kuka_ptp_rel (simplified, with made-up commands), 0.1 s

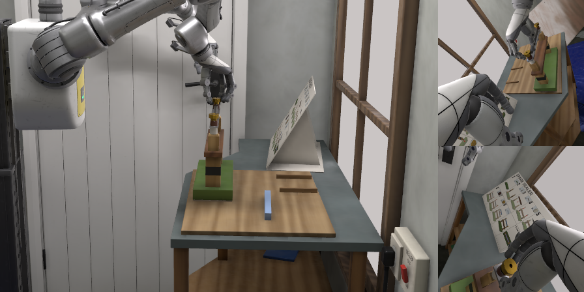R joints 117 30 -98 101 -102 51 -105, 530 129 257, 1 -2 -100, 87 49 0, 32, tips 15 27 134, 25 75 135, 6 75 135, -11 76 132. L joints 52 100 -41 116 124 -60 -31, 525 401 306, 0 0 -100, -50 87 0, 20, tips 14 -26 134, 16 -76 135, 7 -47 80, -11 -43 71. Torso joints 716. Camera 232 -1849 609, 15 96 -25, 99 -15 1

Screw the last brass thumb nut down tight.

R: PTP_REL {A1 -0.52, A2 0.63, A3 -0.29, A4 -0.40, A5 2.05, A6 -2.40, A7 -5.86}
R: GRIP(19.9)
R: SET_thumb({thumb_x 0.0, thumb_y 3.1, thumb_z 0.0})
R: SET_index({index_x 0.0, index_y -4.3, index_z 0.0})
R: SET_ring({ring_x 0.0, ring_y -1.5, ring_z 0.0})
L: PTP_REL {A1 -0.09, A2 0.10, A3 -0.01, A4 0.03, A5 0.09, A6 0.10, A7 -0.14}
L: GRIP(20.3)
